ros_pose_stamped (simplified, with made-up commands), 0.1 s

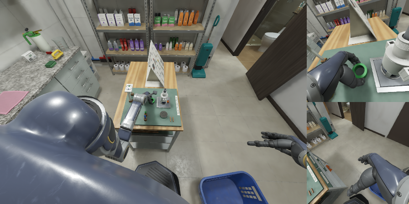R 436 -262 300, 17 57 -80, 79 -57 -23, 96, tips 15 -12 123, 21 106 124, 4 106 125, -13 107 122, -28 104 102. L 539 333 38, 28 -28 -92, -70 -71 0, 48, tips 15 -15 124, 24 -78 125, 7 -78 125, -10 -40 64, -21 -39 57. Head 32 53. Camera 102 32 727, 50 32 -80, 53 -85 -1
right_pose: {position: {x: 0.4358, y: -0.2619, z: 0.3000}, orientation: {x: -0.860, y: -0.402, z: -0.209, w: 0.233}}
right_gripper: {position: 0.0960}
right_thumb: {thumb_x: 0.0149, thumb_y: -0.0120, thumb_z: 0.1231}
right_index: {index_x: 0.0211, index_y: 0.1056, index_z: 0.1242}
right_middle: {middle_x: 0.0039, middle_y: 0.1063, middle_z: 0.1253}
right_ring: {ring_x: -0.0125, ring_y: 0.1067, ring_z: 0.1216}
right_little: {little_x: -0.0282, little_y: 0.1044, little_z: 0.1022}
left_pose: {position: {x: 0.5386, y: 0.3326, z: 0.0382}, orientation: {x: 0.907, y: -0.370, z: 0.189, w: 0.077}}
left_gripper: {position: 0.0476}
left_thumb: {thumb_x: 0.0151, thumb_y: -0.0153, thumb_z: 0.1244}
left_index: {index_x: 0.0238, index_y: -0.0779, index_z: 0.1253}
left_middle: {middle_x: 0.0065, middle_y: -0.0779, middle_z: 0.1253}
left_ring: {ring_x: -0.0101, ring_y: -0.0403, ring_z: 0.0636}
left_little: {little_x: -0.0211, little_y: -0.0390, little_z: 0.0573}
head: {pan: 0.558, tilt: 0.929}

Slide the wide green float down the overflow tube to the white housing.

right_pose: {position: {x: 0.4360, y: -0.2619, z: 0.3000}, orientation: {x: -0.860, y: -0.402, z: -0.209, w: 0.233}}
left_gripper: {position: 0.0326}
left_thumb: {thumb_x: 0.0161, thumb_y: -0.0331, thumb_z: 0.1214}
left_index: {index_x: 0.0227, index_y: -0.0694, index_z: 0.1244}
left_middle: {middle_x: 0.0060, middle_y: -0.0685, middle_z: 0.1234}
left_ring: {ring_x: -0.0101, ring_y: -0.0403, ring_z: 0.0607}
left_little: {little_x: -0.0204, little_y: -0.0395, little_z: 0.0557}
